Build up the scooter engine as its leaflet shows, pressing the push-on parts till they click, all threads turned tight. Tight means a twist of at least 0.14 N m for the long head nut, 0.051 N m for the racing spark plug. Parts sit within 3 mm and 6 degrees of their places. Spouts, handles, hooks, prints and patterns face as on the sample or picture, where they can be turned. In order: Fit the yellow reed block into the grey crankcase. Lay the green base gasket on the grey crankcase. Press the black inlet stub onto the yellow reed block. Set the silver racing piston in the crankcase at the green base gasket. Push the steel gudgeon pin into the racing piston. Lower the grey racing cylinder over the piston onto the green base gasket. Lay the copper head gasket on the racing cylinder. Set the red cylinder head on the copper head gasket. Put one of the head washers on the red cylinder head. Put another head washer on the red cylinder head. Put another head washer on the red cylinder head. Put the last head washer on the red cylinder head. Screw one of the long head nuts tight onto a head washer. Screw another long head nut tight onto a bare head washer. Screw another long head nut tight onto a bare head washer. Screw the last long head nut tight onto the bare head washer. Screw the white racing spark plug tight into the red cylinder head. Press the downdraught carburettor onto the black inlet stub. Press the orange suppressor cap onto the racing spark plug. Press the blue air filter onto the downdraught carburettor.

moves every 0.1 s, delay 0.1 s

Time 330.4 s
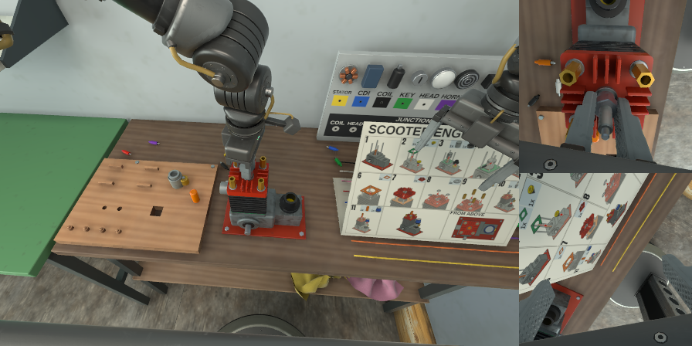C553 R586588324500600500563500422110e628501282 L490609335500600500455500411019e443500319

L500500499500560500500
L500500499500556500500
L500500499500549500500
L500501499500532500500
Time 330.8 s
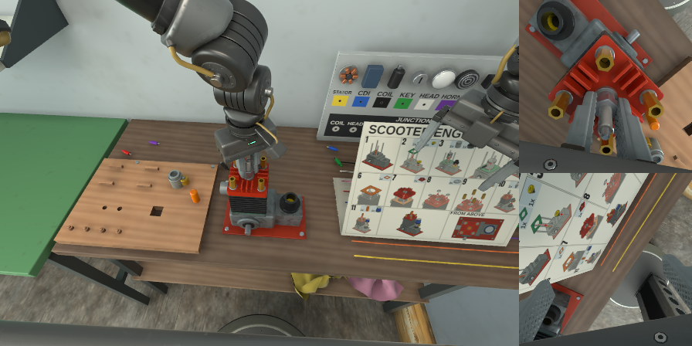C553 R586588324500600500563500422110e628501282 L490609335500600500405500470019e444498318

L500501499500514500500
hold
hold
L500501499500512500500
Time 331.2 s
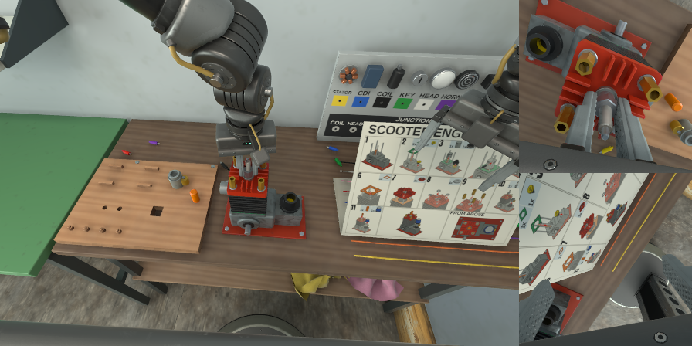C553 R586588324500600500563500422110e628501282 L490609335500600500401500490019e445498317

L500501499500523500500
L500501499500519500500
L500500499500508500500
hold
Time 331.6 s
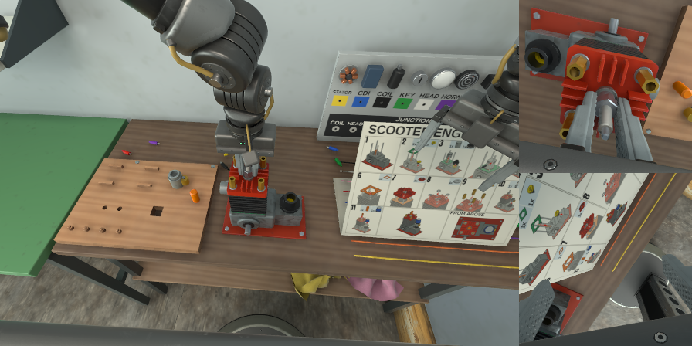C553 R586588324500600500563500422110e628501282 L490609335500600500401500510019e445497317

hold
hold
L500500499500502500510
hold
hold
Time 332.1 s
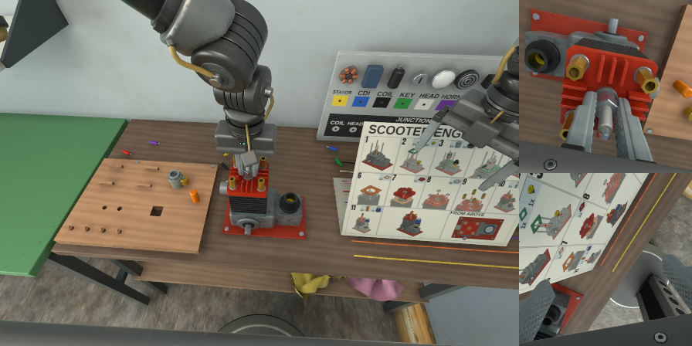C553 R586588324500600500563500422110e628501282 L490609335500600500401500511028e445497317

hold
hold
hold
L500489500
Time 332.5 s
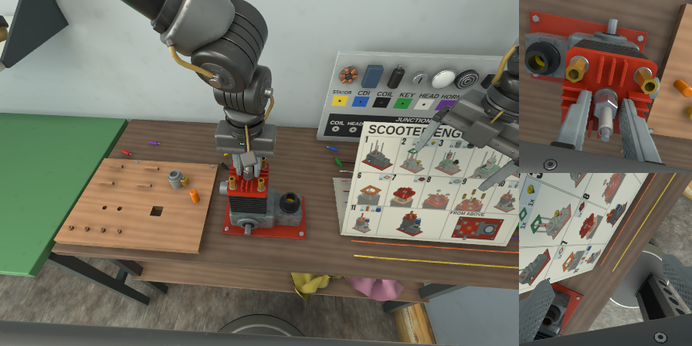C553 R586588324500600500563500422110e628501282 L490609335500600500401500512029e445497317

L500477500
L500467500
L498464500500498500500
L491470504500491500500
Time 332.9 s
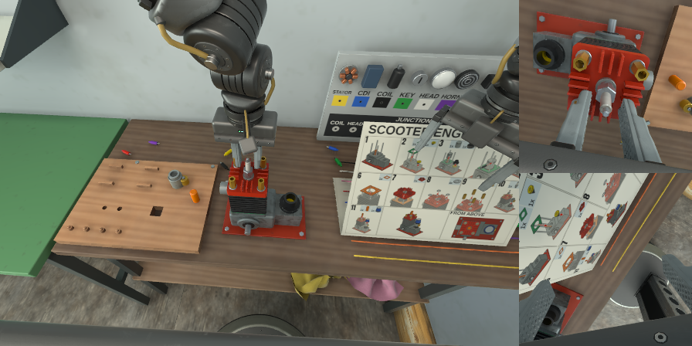C553 R586588324500600500563500422110e628501282 L490597335500600500401500511029e443490312

L481482508500485500500
L468502513500481500500
L459517517500480500516
L455528518499481500500e464524520
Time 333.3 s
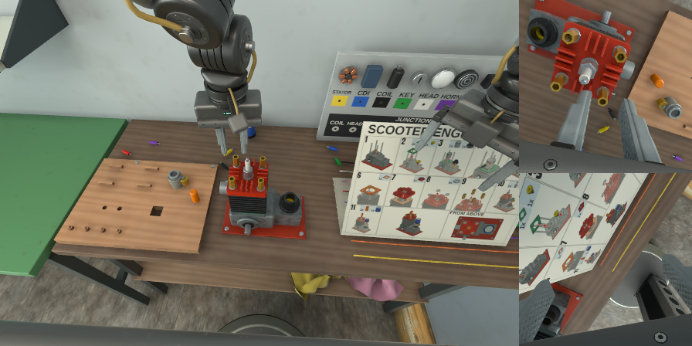C553 R586588324500600500563500422110e628501282 L479596340500600500401500487029e432490313

L456531518500481500500e460533523
L457533517500481500500e458538521
L457533517500481500500e457541518
L457533517500481500500e461538513
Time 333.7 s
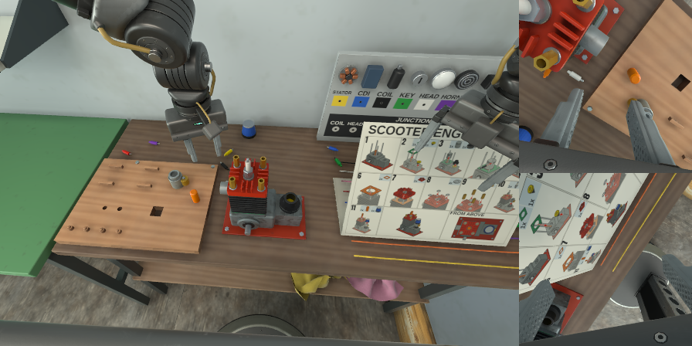C553 R586589324500600500563500422110e628501282 L461609347500600500408500461045e415504321

L457533517501481501500e462539510
L458533517501481501500e466536506
L459533516500481500500e467537504
L462534515500481500500e472537503
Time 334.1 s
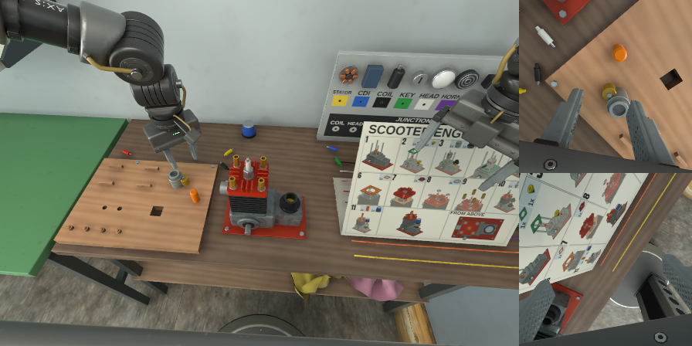C553 R586588324500600500563500422110e628501282 L444623353500600500422500438045e401520324

L467535513500480500500
L478530509501480500500
L489522504501482500500
L497512501500489500500
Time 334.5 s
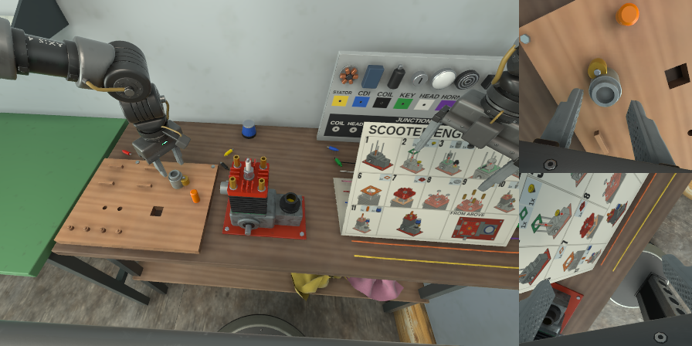C553 R586589324500600500563500422110e629501282 L434635357500600500442500419045e394531324

hold
hold
hold
hold
L500507500
